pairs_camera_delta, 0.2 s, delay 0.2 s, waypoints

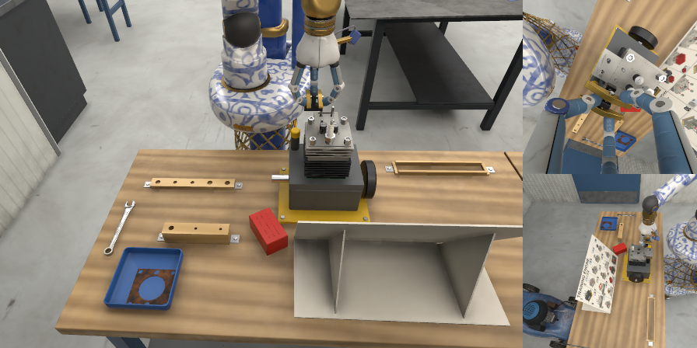R 118 -172 775, 5 71 70, -5 70 -71, 33, tips 0 -21 144, 23 11 145, -23 12 145. Base. Camera 1450, -4 -71 -70

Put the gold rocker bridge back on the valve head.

position x=+33 y=+14 z=-2 rotation rx=-0.2 ry=-0.1 rz=-0.1 grip=-14 thumb thumb_x=+0 thumb_y=+11 thumb_z=-5 index index_x=-23 index_y=-7 index_z=-10 middle middle_x=+22 middle_y=-8 middle_z=-10 | base forward=-1 left=+0 turn_left=+0.0
